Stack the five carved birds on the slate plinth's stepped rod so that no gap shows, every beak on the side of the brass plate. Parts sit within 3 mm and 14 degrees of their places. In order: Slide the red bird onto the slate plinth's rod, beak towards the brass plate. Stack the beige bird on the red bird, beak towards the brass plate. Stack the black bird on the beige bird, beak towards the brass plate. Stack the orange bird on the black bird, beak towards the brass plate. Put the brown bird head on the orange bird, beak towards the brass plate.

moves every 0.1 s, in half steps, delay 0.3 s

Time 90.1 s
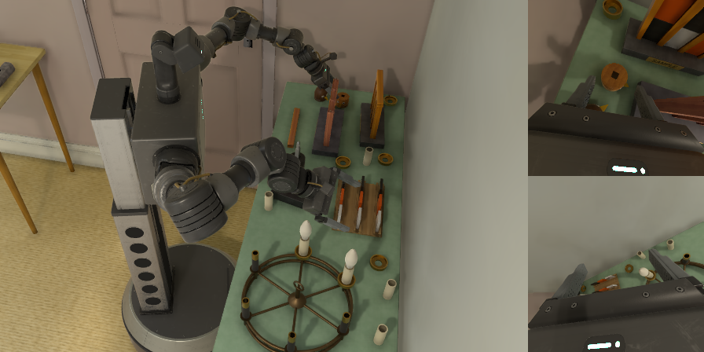C548 R558766464582558502473540412110e468710414 L577853692565576497496500400071e473780700

hold
hold
L500498500
L505504501
L513512502500498500500
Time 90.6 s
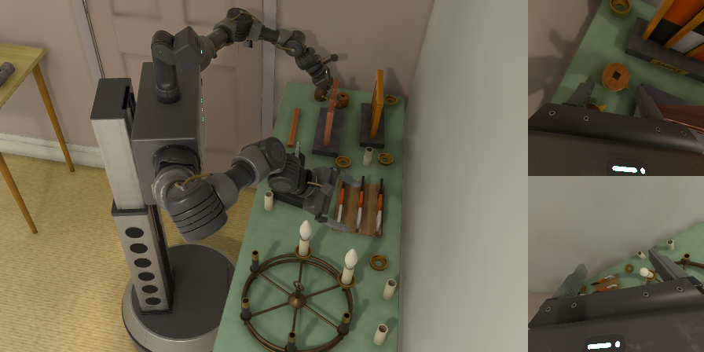C548 R558766464582558502473540412110e468710414 L577854692564577500500500400071e474780699

L523524500
L532532499
L532536499
L528528500
L516518500
hold
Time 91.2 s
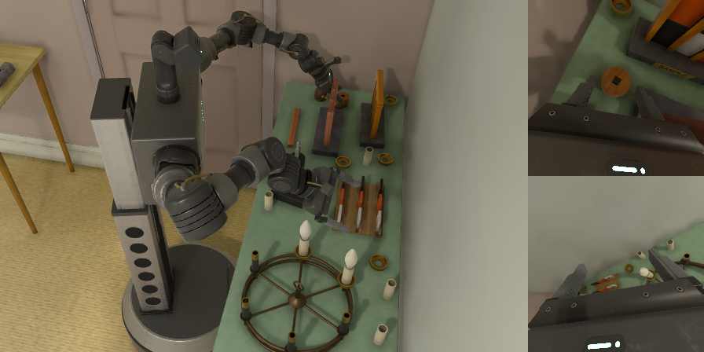C548 R558766464582558502473540412110e468710414 L583860692564577500500500400071e481784695

hold
hold
L501500502500500500470
hold
L500500500
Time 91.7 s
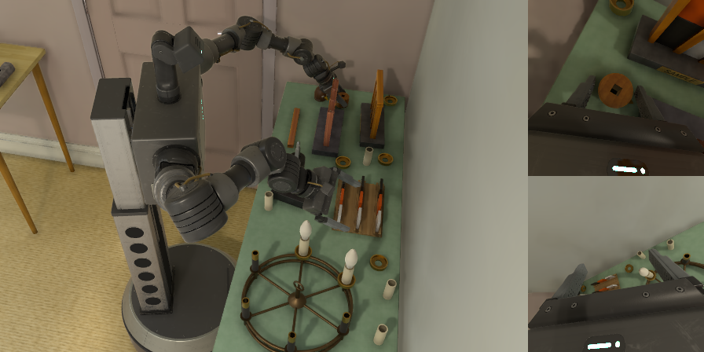C548 R558766464582558502473540412110e468710414 L585863692564577500500500400071e483786693

hold
hold
hold
L500488500
L500468500
